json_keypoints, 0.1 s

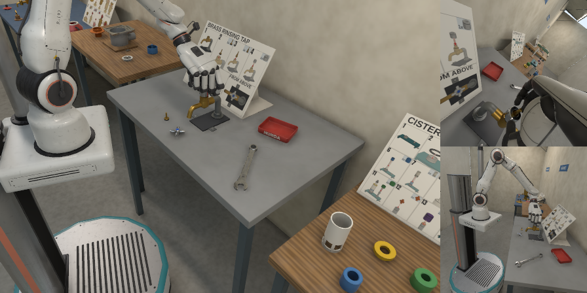R 543 139 976, 3 -3 -100, 51 -86 4, 26, tips 23 33 155, 24 98 156, 9 62 105, -14 57 92, -30 55 83. Base. Camera 223 -875 1570, 28 73 -62, 94 -33 4
{"arm": {"points": [540.0, 142.1, 1096.1, 531.7, 158.7, 975.4, 555.0, 119.3, 977.0], "thumb": [23.0, 33.0, 154.9], "index": [23.8, 98.4, 156.0], "middle": [9.3, 61.9, 105.0], "ring": [-13.7, 56.9, 92.2], "little": [-29.9, 54.8, 82.9]}, "base": [0.0, 0.0, 0.000]}

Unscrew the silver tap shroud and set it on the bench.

{"arm": {"points": [541.0, 144.5, 1094.3, 539.6, 162.7, 973.7, 543.8, 118.7, 975.1], "thumb": [23.3, 34.9, 154.8], "index": [23.8, 98.1, 155.9], "middle": [9.3, 61.9, 105.1], "ring": [-13.8, 56.9, 93.4], "little": [-30.1, 55.4, 84.5]}, "base": [0.1, -0.1, 0.000]}
